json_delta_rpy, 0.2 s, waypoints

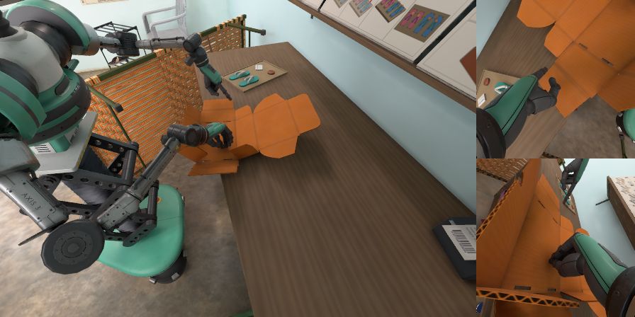R 506 -62 819, 42 -2 -91, 39 91 16, 0, tips 12 48 121, 21 48 125, 3 49 124, -12 51 122, -28 53 109. L 498 255 841, -29 8 -95, -89 33 30, 0, tips 39 -84 86, 27 -144 97, 5 -40 64, -10 -37 59, -21 -38 54. Base. Camera 476 -617 1369, 10 66 -75, 98 -20 -4

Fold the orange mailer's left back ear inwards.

{"right": {"position": {"x": -3.5, "y": 0.4, "z": -11.5}, "rotation": {"roll": -0.4, "pitch": 1.1, "yaw": 0.1}, "thumb": {"thumb_x": 8.5, "thumb_y": 30.8, "thumb_z": -19.9}, "index": {"index_x": -1.5, "index_y": -19.2, "index_z": -11.0}, "middle": {"middle_x": 2.1, "middle_y": -9.6, "middle_z": -5.5}, "ring": {"ring_x": -0.1, "ring_y": 0.3, "ring_z": -0.1}, "little": {"little_x": 0.6, "little_y": 0.3, "little_z": 0.5}}, "left": {"position": {"x": 2.4, "y": 0.2, "z": -1.3}, "thumb": {"thumb_x": 0.5, "thumb_y": 0.0, "thumb_z": 0.3}, "index": {"index_x": 0.0, "index_y": 0.0, "index_z": -1.0}, "middle": {"middle_x": 0.0, "middle_y": -0.1, "middle_z": 0.0}, "ring": {"ring_x": -0.1, "ring_y": 0.0, "ring_z": 0.1}, "little": {"little_x": 0.7, "little_y": 0.3, "little_z": 0.5}}, "base": {"forward": 0.0, "left": 0.2, "turn_left": 0.0}}
